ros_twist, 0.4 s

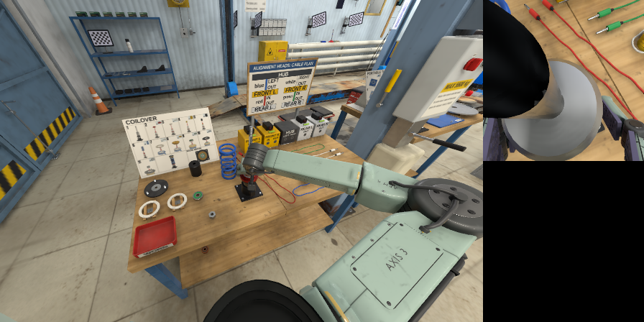R 724 139 124, 54 21 -82, 26 -96 -7, 78. Base. Head 17 41. Camera 236 25 623, 72 22 -65, 30 -96 0

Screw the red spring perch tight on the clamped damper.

twist: {linear: {x: -0.003, y: -0.007, z: 0.000}, angular: {x: 0.02, y: 0.01, z: -2.05}}
gripper: {position: 0.066}
cmd_vel: {linear: {x: 0.000, y: 0.000}, angular: {z: 0.000}}
head: {pan: 0.00, tilt: 0.00}
